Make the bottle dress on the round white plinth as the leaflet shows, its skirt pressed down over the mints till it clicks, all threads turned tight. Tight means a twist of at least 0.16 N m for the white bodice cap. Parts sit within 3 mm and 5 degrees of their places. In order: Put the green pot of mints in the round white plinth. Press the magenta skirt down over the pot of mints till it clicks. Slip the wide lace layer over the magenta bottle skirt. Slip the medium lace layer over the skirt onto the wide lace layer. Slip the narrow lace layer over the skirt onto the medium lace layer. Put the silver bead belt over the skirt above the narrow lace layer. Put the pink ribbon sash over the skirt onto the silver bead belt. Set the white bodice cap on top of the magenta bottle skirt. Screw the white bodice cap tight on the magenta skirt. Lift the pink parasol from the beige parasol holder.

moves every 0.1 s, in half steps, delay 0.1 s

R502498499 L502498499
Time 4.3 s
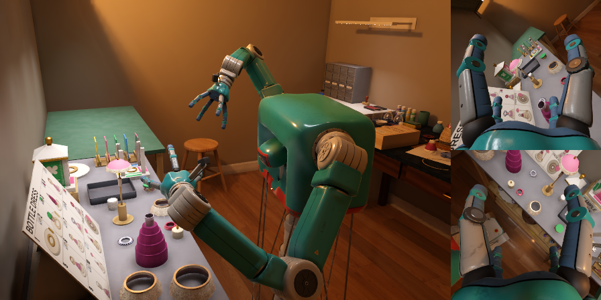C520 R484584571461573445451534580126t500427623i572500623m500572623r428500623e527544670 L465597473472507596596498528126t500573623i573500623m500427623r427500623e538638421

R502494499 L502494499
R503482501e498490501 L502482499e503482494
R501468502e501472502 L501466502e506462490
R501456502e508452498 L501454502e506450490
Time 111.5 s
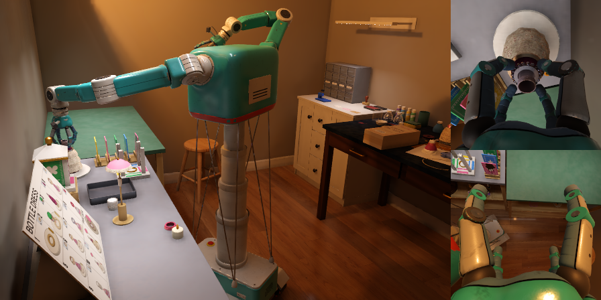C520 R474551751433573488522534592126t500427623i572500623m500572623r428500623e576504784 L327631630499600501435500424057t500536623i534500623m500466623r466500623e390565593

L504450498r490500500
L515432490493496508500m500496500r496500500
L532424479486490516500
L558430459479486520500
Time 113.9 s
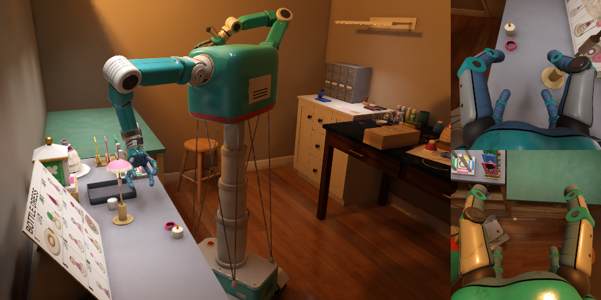C520 R474551751433573488521534592126t500427623i572500623m500572623r428500623e576504784 L429638549534557425457438434082t500548623i548500623m500452623r452500623e416545553

L583526412498494492500
L575522418497496495500
L564516428
L548510446
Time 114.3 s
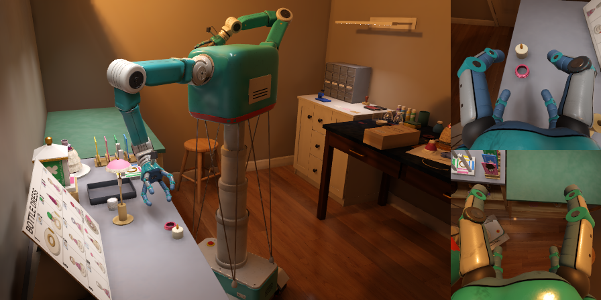C520 R474551751433573488521534592126t500427623i572500623m500572623r428500623e576504784 L446644531540553425456439434082t500548623i548500623m500452623r452500623e420546549

L533506463
L517502480
hold
hold
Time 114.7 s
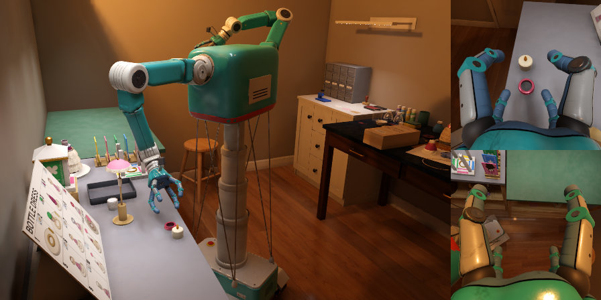C520 R474551751433573488522534592126t500427623i572500623m500572623r428500623e576504784 L452645524540553425456439434082t500548623i548500623m500452623r452500623e422547548

hold
hold
hold
L498498501
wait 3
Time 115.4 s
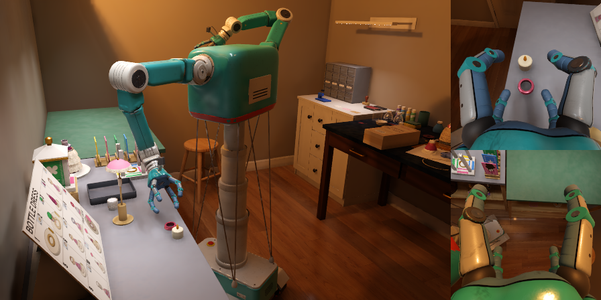C520 R474551751433573488521534592126t500427623i572500623m500572623r428500623e576504784 L452645524540553425456439434082t500548623i548500623m500452623r452500623e422547548

L505512493
L510526484
L512532480e499532498
L510534481e500532500
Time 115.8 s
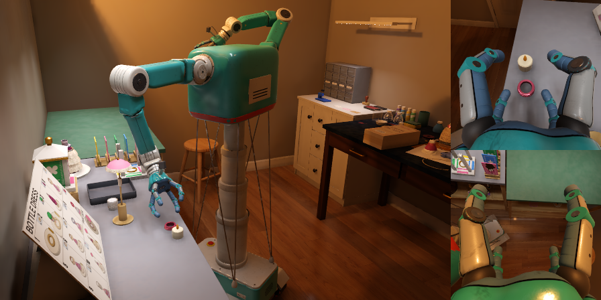C520 R474551751433573488522534592126t500427623i572500623m500572623r428500623e576504784 L453649522540553425456439434082t500548623i548500623m500452623r452500623e423549547

L507532487e502530499
L506526490e501530502
L505524493e503528501
L503522496
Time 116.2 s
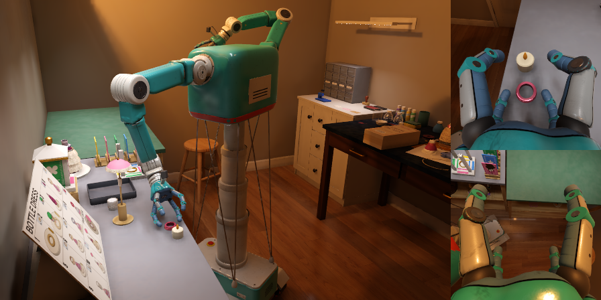C520 R474551751433573488521534592126t500427623i572500623m500572623r428500623e576504784 L455656519540553425456439434082t500548623i548500623m500452623r452500623e423556548

L502514499
hold
L500502500502500499500
Lm500498500
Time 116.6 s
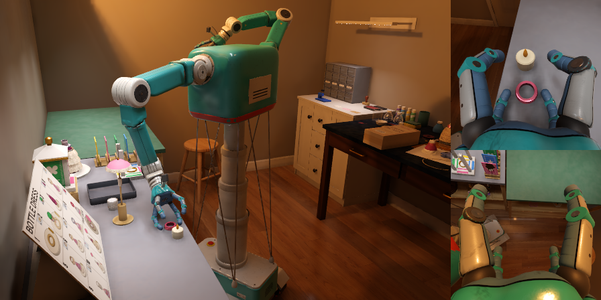C520 R474551751433573488522534592126t500427623i572500623m500572623r428500623e576504784 L455658519540552425456439434081t500548623i548500623m500454623r454500623e423559548

L500502500r498500500
Lt500495500i496500500m500504500r504500500
L500504500t500488500i488500500m500512500r512500500
Lt500488500i488500500m500512500r512500500
L500502500t500488500i488500500m500512500r512500500
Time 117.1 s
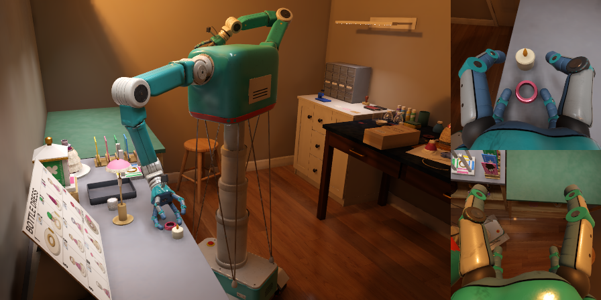C520 R474551751433573488521534592126t500427623i572500623m500572623r428500623e576504784 L455658519540553425456440433072t500543623i544500623m500458623r458500623e423559548

L500500500t500497500i498500500m500502500r502500500
L500502500t500497499i495500499m500506499r506500499
L500502500t500496498i492500498m500509497r509500497
L500502500
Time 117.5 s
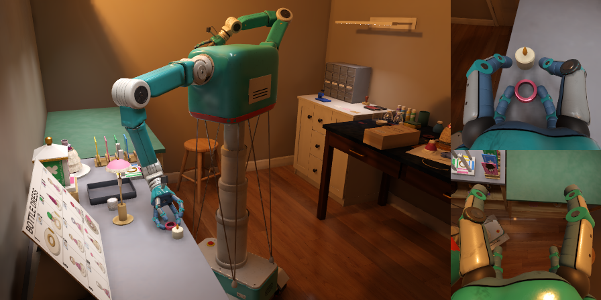C520 R474551751433573488521534592126t500427623i572500623m500572623r428500623e576504784 L455659519541553425456440433055t500534623i535500623m500465623r465500623e423560548

hold
Lt500499500m500508498r508500498
L500498500
L500496500
L500492500
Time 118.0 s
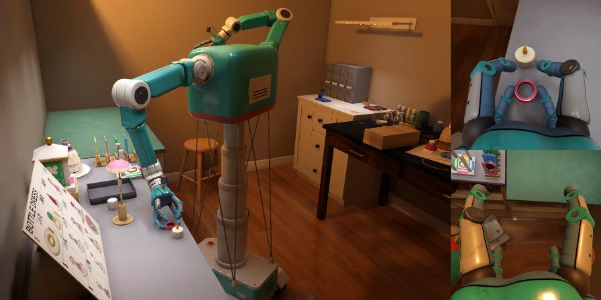C520 R474551751433573488521534592126t500427623i572500623m500572623r428500623e576504784 L455659519541553425456440433050t500530621i527500621m500466622r467500622e423560548

L500490500
L500486500
L497472506500504500500
L490456516500508500500
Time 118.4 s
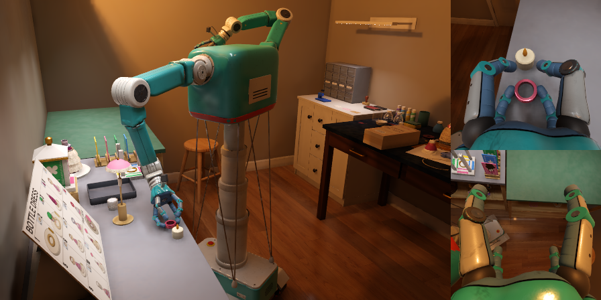C520 R474551751433573488522534592126t500427623i572500623m500572623r428500623e576504784 L455657519540553425456440434050t500530621i527500621m500466622r467500622e423559548

L479442538500518500500
L464436557500530500500
L451438566500536500500
L441444569500538500500
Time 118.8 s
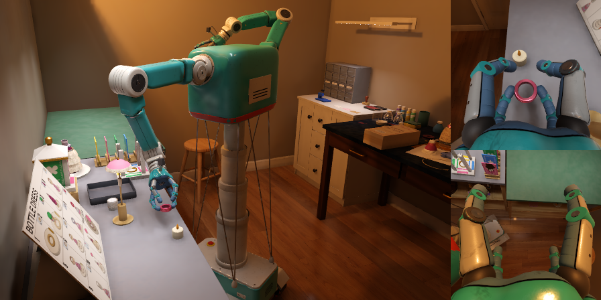C520 R474551751433573489522534592126t500427623i572500623m500572623r428500623e576504784 L448645528527553420445440442050t500530621i527500621m500466622r467500622e422550548

L434454568498540501500
L428462566498540501500
L423472565499540498500
L418478563500540500500
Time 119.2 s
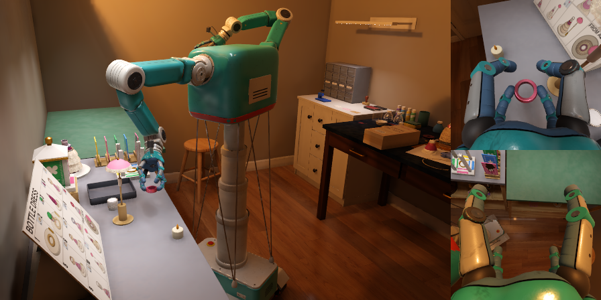C520 R474551751433573489522534592126t500427623i572500623m500572623r428500623e576504784 L433636543502553415431439460050t500530621i527500621m500466622r467500622e419547550

L413486563500540500500
L411490562500540500500
L410490560500540500500
L411488559500540500500
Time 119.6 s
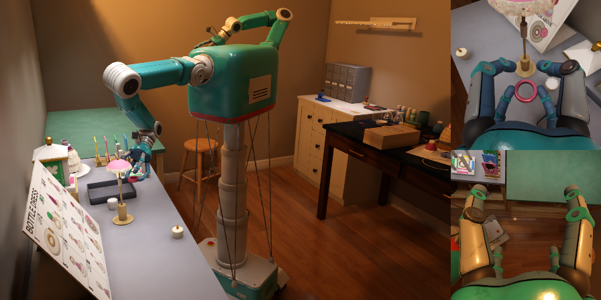C520 R474551751433573488522534592126t500427623i572500623m500572623r428500623e576504784 L414633556477553418422439483050t500530621i527500621m500466622r467500622e416550553

L411484559500540500500
L413482558500540500500
L416480559501540502500
L416476559501540502500
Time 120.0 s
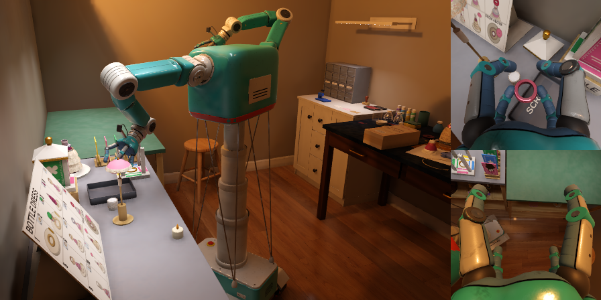C520 R474551751433573488522534592126t500427623i572500623m500572623r428500623e576504784 L394630569454552428421439506050t500530621i527500621m500466622r467500622e412551556

L418472558500540500500
L419468557500540500500
L420464559500540500500
L423462560500540500500
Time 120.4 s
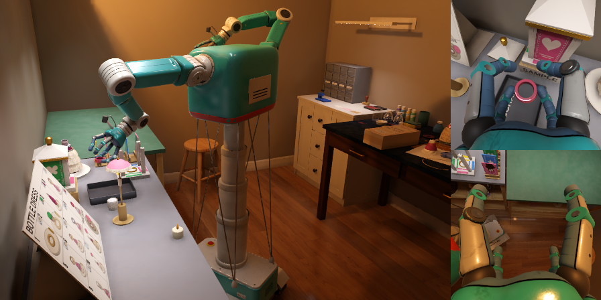C520 R474551751433573488522534592126t500427623i572500623m500572623r428500623e576504784 L374623584433552447427439532050t500530621i527500621m500466622r467500622e410547558

L423462560500540500500
L424464562500542500500
L424470562501542502500
L428476565501540502500
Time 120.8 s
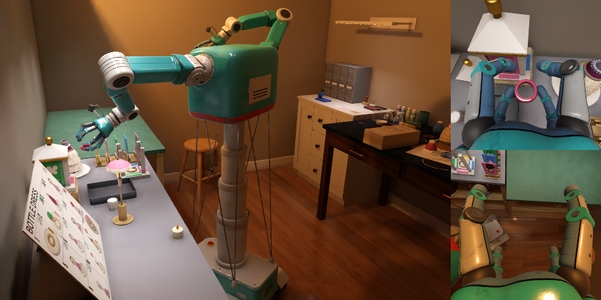C520 R474551751433573488522534592126t500427623i572500623m500572623r428500623e576504784 L359616596421552467439439550050t500530621i527500621m500466622r467500622e410543558

L427482567500540500500
L425490568502540499500e484500517
L426496570502540499500
L429504571500540500500
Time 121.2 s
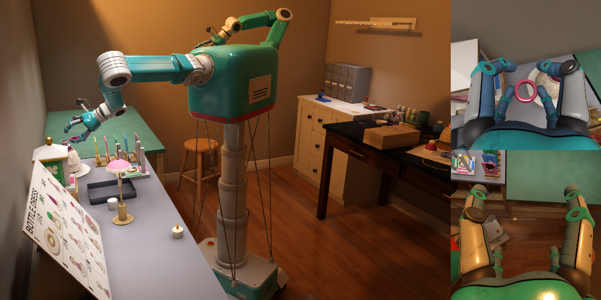C520 R474551751433573488521534592126t500427623i572500623m500572623r428500623e576504784 L341613614414552494459439567050t500530621i527500621m500466622r467500622e407543562

L433510571500538500500
L437514566500536500500
L450512555500528500500
L466510538500520500500
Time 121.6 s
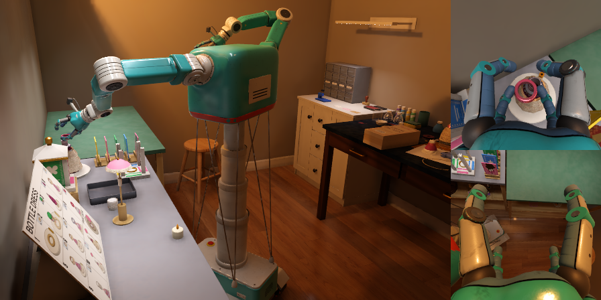C520 R474551751433573488522534592126t500427623i572500623m500572623r428500623e576504784 L328615627415551514476439575050t500530621i527500621m500466622r467500622e403547566

L485504519
L497500504502504499500
hold
L501498497
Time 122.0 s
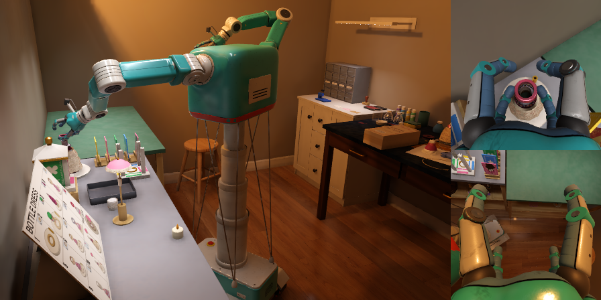C520 R474551751433573488521534592126t500427623i572500623m500572623r428500623e576504784 L325617631417552520481439577050t500530621i527500621m500466622r467500622e401550568

hold
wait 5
L502502499
L504508498
L504508498
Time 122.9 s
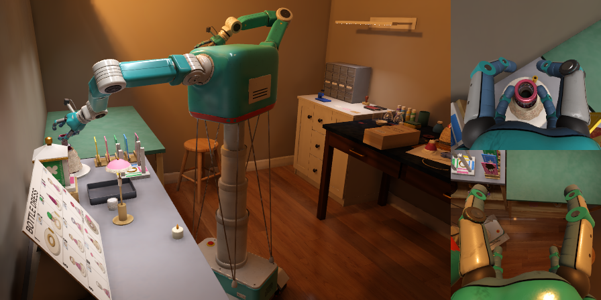C520 R474551751433573488522534592126t500427623i572500623m500572623r428500623e576504784 L325617631417552520480439576050t500530621i527500621m500466622r467500622e401550568

L502506499
L500506500
L500506500
L502508499
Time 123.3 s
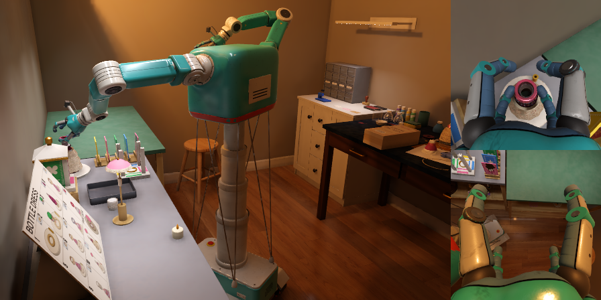C520 R474551751433573488522534592126t500427623i572500623m500572623r428500623e576504784 L325619631417552520480439576050t500530621i527500621m500466622r467500622e401551568

L502512499
L502514499
L502512499
L502514499
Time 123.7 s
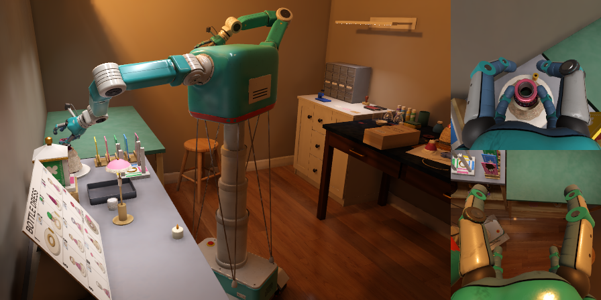C520 R474551751433573488522534592126t500427623i572500623m500572623r428500623e576504784 L325622631417552520480439576050t500530621i527500621m500466622r467500622e400553569

L502514499
hold
L502500499
hold
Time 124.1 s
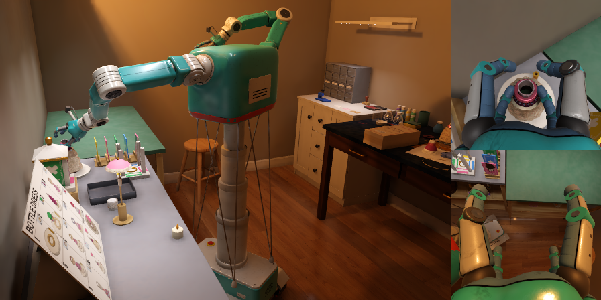C520 R474551751433573488522534592126t500427623i572500623m500572623r428500623e576504784 L325625631417552520480439576050t500530621i527500621m500466622r467500622e400555569

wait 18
Lt500501500i501500500m500507499r507500499
L502496499t500506501i507500501m500501500r501500500
Lt500513502i515500502m500492501r492500501
L500492500t500514502i516500502m500489501r489500501
L502474499i512500501m500489500r489500500
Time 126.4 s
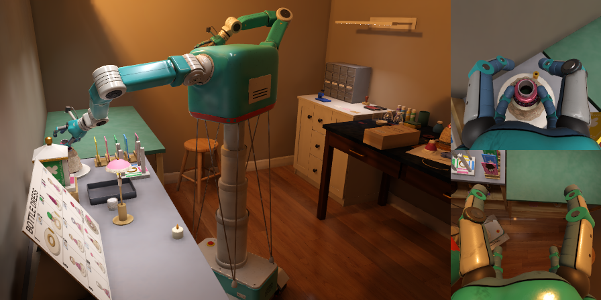C520 R474551751433573488522534592126t500427623i572500623m500572623r428500623e576504784 L325625631417552520480439576058t500536623i533500622m500464623r465500623e400555569

L504454495t500504500m500494500r494500500
L518436486499494498500
L535430473498488492500
L557440457496480484500
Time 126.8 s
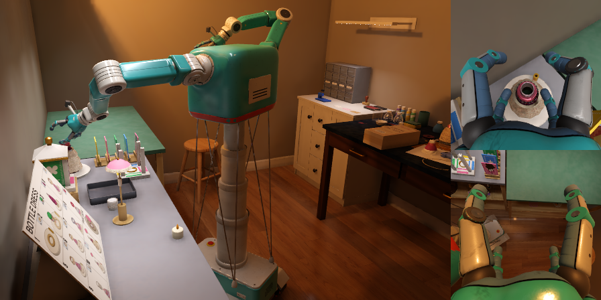C520 R474551751433573488522534592126t500427623i572500623m500572623r428500623e576504784 L327617629417552519479439576076t500545624i544500623m500455623r455500623e402549567

L573458444496474479500
L583484434498470474500
L591508428500466469500
L593528427500464466500
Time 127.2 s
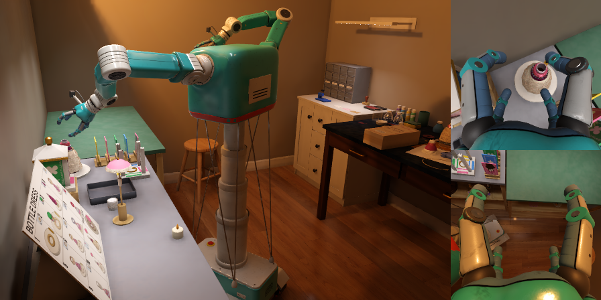C520 R474551751433573488521534592126t500427623i572500623m500572623r428500623e576504784 L342608618423564503457445572076t500545623i545500623m500455623r455500623e409536560

L588540427501462468500
L586546426504460469500
L585546425509456469500
L582546424512452467500
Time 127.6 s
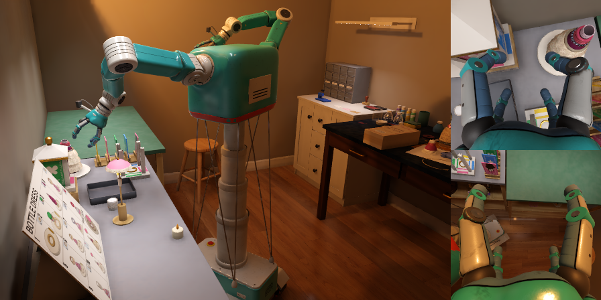C520 R474551751433573488522534592126t500427623i572500623m500572623r428500623e576504784 L361617602443581486428458555076t500545623i545500623m500455623r455500623e415530556

L579548423515448468500
L576550420518442470500
L571552416522436473500
L569552412527430475500
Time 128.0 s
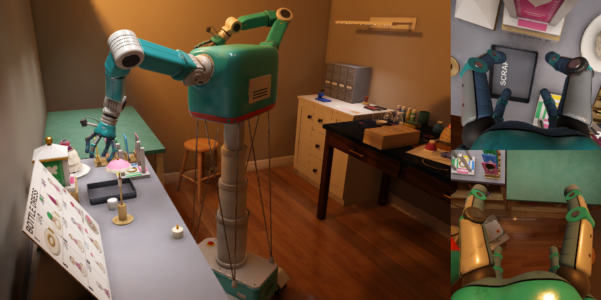C520 R474551751433573488521534592126t500427623i572500623m500572623r428500623e576504784 L379628585471593479405474518076t500545623i545500623m500455623r455500623e421526554

L567550411528428476500
L559544418528436484500
L551536429526448489500
L539526444520464494500
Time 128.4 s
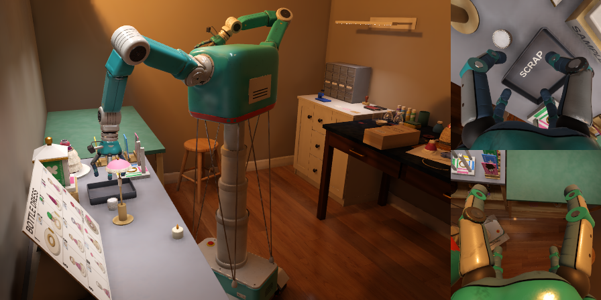C520 R474551751433573488521534592126t500427623i572500623m500572623r428500623e576504784 L393640567495599491406492465076t500545623i545500623m500455623r455500623e425523553

L525516462512478496500
L513506482506488499500
L503500494
L502498499
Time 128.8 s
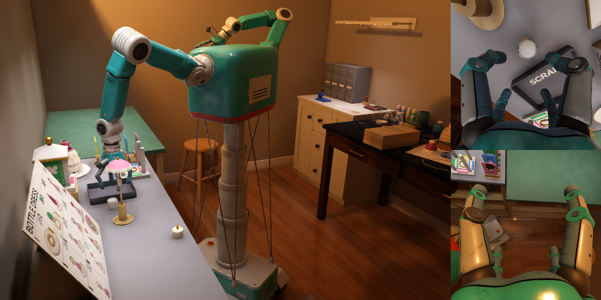C520 R474551751433573488521534592126t500427623i572500623m500572623r428500623e576504784 L399644558499600501415499448076t500545623i545500623m500455623r455500623e425523552

hold
L500500500
L496512488
L493524477
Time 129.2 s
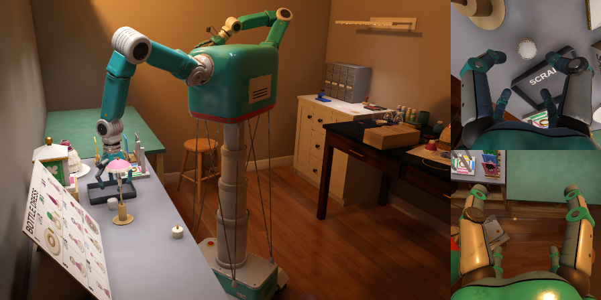C520 R474551751433573488521534592126t500427623i572500623m500572623r428500623e576504784 L399644558498600501415499447076t500545623i545500623m500455623r455500623e425523552

L492530472
L493530477
L496530484
L498530492
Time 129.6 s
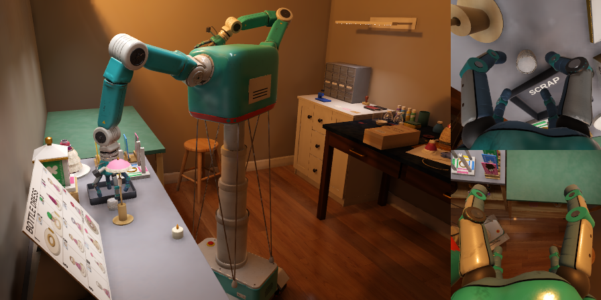C520 R474551751433573488521534592126t500427623i572500623m500572623r428500623e576504784 L397650553498600501415499447076t500545623i545500623m500455623r455500623e422528552

L498528496
L499526498
L500514500
hold
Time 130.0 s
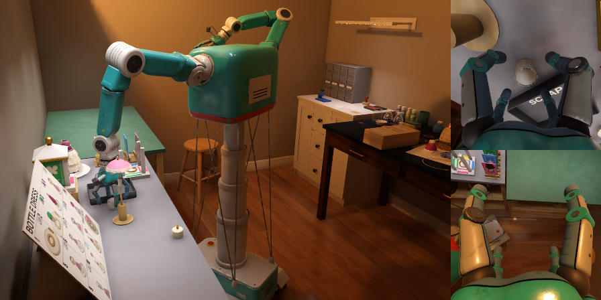C520 R474551751433573488521534592126t500427623i572500623m500572623r428500623e576504784 L397657552498600501415499447076t500545623i545500623m500455623r455500623e419534552

L500498500
hold
Lt500496500i496500500m500504500r504500500
Lt500488500i488500500m500512500r512500500
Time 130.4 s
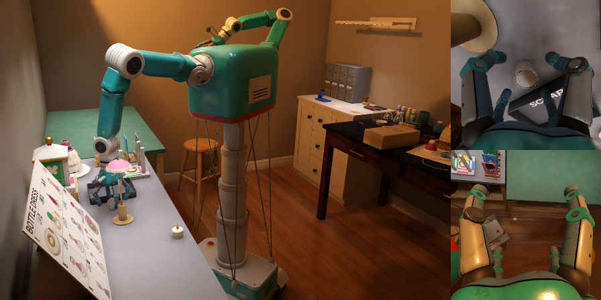C520 R474551751433573488521534592126t500427623i572500623m500572623r428500623e576504784 L397658552498600501415499447076t500545623i545500623m500455623r455500623e419535552

L500498500t500488500i488500500r512500500
Lt500487500i488500500m500512500r512500500
Lt500487500i487500500m500513500r513500500
Lt500487500i487500500m500513500r513500500
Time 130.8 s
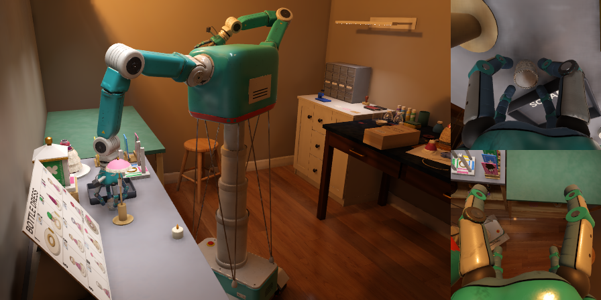C520 R474551751433573488522534592126t500427623i572500623m500572623r428500623e576504784 L397658552498600501415499447049t500530624i532500623m500468624r468500624e419535552

Lt500494500i488500500m500513500r512500500
Lt500494499i494500499m500506499r507500499
Lt500494498i493500497m500507497r507500497
Lt500484492i479500489m500521489r521500489
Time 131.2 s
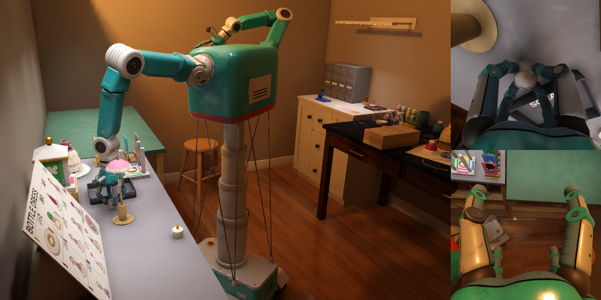C520 R474551751433573488521534592126t500427623i572500623m500572623r428500623e576504784 L397658552498600501415499447031t500521624i522500624m500477624r478500624e419535552

Lt500476486i468500480m500532480r531500480
L500496500i468500479m500533479r531500479
L500492500t500476485i467500478m500533478r532500478
L500488500t500475485i467500477m500534477r533500478
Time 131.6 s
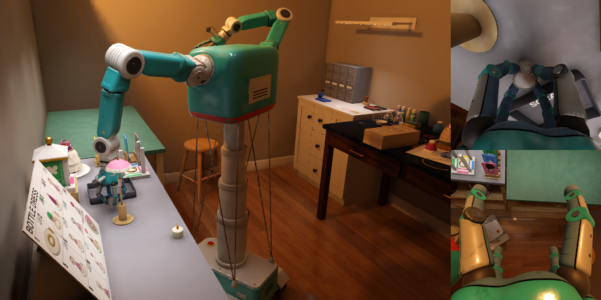C520 R474551751433573488522534592126t500427623i572500623m500572623r428500623e576504784 L397657552498600501415499447027t500519623i521500623m500478623r480500622e419535552

L500484500t500475484i466500476m500535476r533500477
L496470502r534500477
L491454505500496500500i465500476m500536475r534500476
L479434515500484500500t500474484
